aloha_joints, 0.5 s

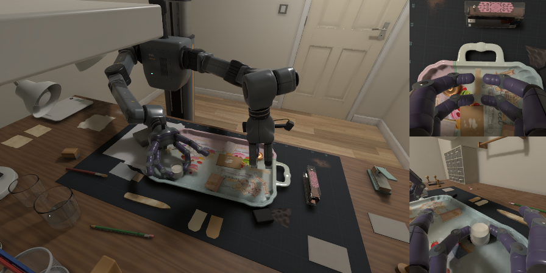R joints 81 -19 -82 34 -119 13 -75, 786 460 44, 64 74 -23, 76 -65 0, 151, tips 22 -99 172, 22 94 173, -22 30 178, -22 -23 174. L joints 91 59 -62 38 -126 103 -23, 661 716 47, -2 24 -97, 100 7 0, 14, tips 22 17 156, 22 -15 156, -22 -15 155, -22 15 155. Torso joints 325. Camera 1192 692 506, -76 -27 -59, -35 94 3
[1.586, 1.028, -1.085, 0.671, -2.202, 1.791, -0.406, 0.09, 0.022, 0.017, 0.156, 0.022, -0.015, 0.156, -0.022, -0.015, 0.155, -0.022, 0.015, 0.155, 1.412, -0.327, -1.430, 0.600, -2.074, 0.224, -1.301, 1.00, 0.022, -0.099, 0.172, 0.022, 0.094, 0.173, -0.022, 0.030, 0.178, -0.022, -0.023, 0.174, 0.325]

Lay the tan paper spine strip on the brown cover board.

[1.525, 1.040, -1.080, 0.678, -2.168, 1.743, -0.400, 0.09, 0.022, 0.017, 0.155, 0.022, -0.017, 0.156, -0.022, -0.017, 0.156, -0.022, 0.017, 0.155, 1.402, -0.335, -1.435, 0.580, -2.041, 0.221, -1.336, 1.00, 0.022, -0.099, 0.172, 0.022, 0.094, 0.173, -0.022, -0.015, 0.157, -0.022, 0.015, 0.156, 0.325]
